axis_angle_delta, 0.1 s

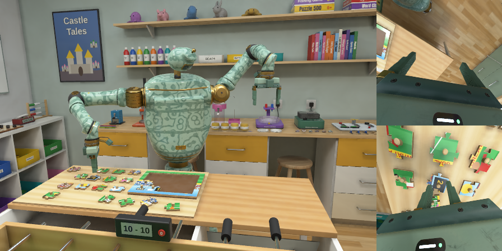R 318 -446 64, 1 1 -100, 100 6 1, 34. L 353 415 359, 0 0 -100, 0 100 0, 110. Base. Camera 1690 -174 555, -97 14 -21, 15 99 -2

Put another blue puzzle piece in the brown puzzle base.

right position: -0.6 -1.2 -0.7; rotation: -0.40 0.20 -0.89 0.7
left position: 0.1 0.0 0.0; rotation: 0.55 0.83 -0.04 0.1
base: 0.0 0.0 0.0
